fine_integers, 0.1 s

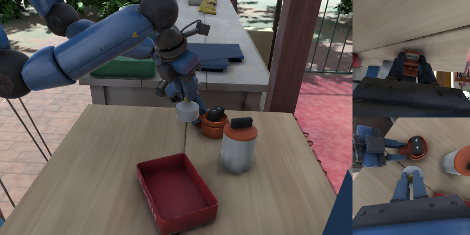R 588 -160 142, 32 24 -92, 61 -79 0, 14. L 641 -83 23, 42 -57 -71, 81 59 0, 32. Base. Camera 466 -804 457, 12 85 -51, 99 -14 1
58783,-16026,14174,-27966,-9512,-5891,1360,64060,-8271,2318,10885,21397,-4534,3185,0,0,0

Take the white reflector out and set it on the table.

56385,-16967,10640,-27973,-9510,-5823,0,64083,-8272,2276,10906,21386,-4522,0,15,-8,0
